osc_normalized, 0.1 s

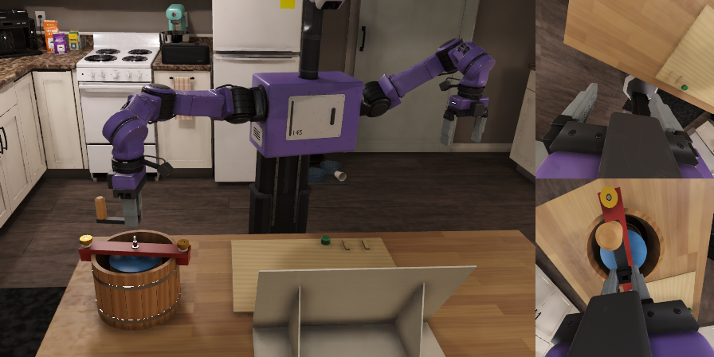R 496 -588 1118, 1 0 -100, -92 38 -1, 25. L 478 324 1216, 0 0 -100, 0 -100 0, 94. Base. Camera 1561 -667 1695, -85 32 -41, 34 94 3

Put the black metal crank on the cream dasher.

[0.000, 0.000, 0.000, 0.000, 0.000, 0.000, 0.60, 0.000, 0.000, 0.000, 0.000, 0.000, 0.000, -1.00, 0.000, 0.000, 0.000]
